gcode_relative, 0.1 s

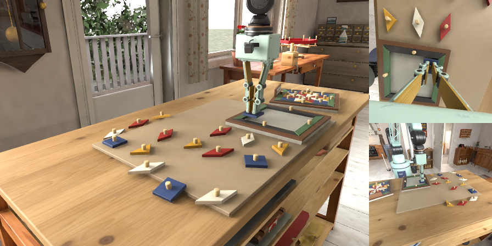R 608 259 906, 0 0 -100, 100 0 0, 11. Camera 152 1123 1198, 63 -70 -35, -75 -67 -2

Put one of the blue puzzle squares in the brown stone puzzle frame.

G91 G1 X0.1 Y0.0 Z-3.7 A0.0 B0.0 C0.0 S0.0
